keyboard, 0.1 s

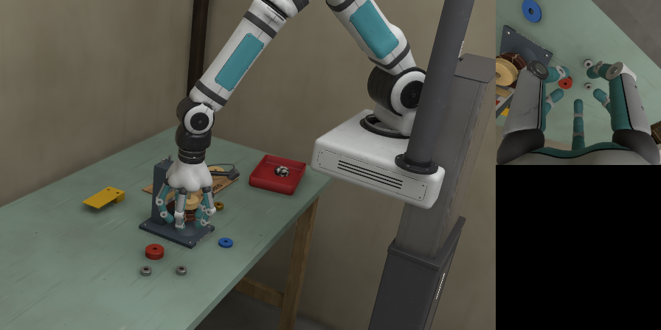R -66 655 1128, 0 100 0, -73 -1 -69, 55, tips 0 -36 146, 34 -11 146, 21 29 146, -21 29 146, -34 -11 146. Camera 789, 5 41 91, 99 -12 0

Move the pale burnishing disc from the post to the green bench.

> r16 w15 z2
